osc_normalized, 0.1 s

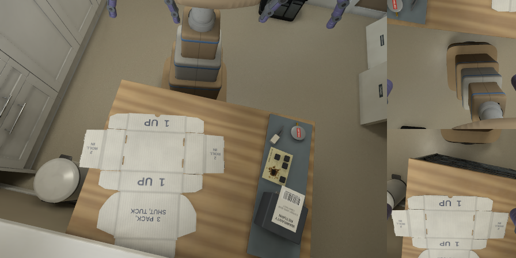R 380 -140 1184, 0 -1 -100, 0 100 -1, 126, tips 0 -74 146, 0 74 147. L 399 198 1224, 2 -1 -100, 0 -100 1, 126, tips 0 75 146, 0 -74 147. Base. Camera 754 -22 1547, -28 3 -96, -6 100 5

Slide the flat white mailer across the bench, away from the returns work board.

[0.004, -0.023, -0.004, 0.005, 0.001, 0.000, -1.00, 0.000, 0.000, 0.000, 0.000, 0.000, 0.000, 0.005, -0.024, 0.003, 0.004, 0.001, 0.000, -1.00, 0.000, 0.000, 0.000, 0.000, 0.000, 0.000, 0.035, -0.124, -0.038]
